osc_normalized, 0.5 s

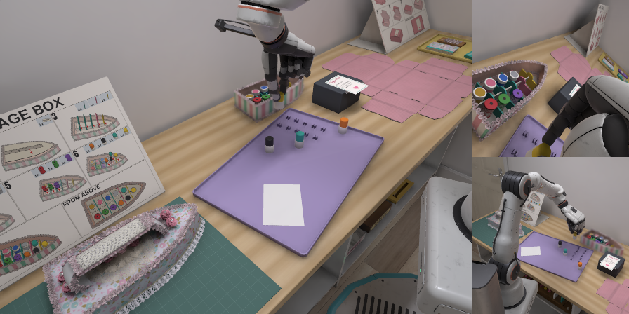R 575 -231 142, -1 -2 -100, -15 -99 3, 6, tips 22 46 176, 23 85 178, 9 63 90, -15 60 80, -31 60 72. Base. Camera 327 534 570, 36 -68 -64, -90 -42 -5

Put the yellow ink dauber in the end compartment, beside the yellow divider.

[0.103, -0.721, 0.011, -0.006, 0.000, 0.066, 1.00, 0.000, 0.000, 0.000, 0.000, 0.000, 0.000, 0.000, 0.000, 0.000, 0.000, 0.000, 0.000, 0.000, 0.000, 0.000, 0.000, 0.000, 0.000]
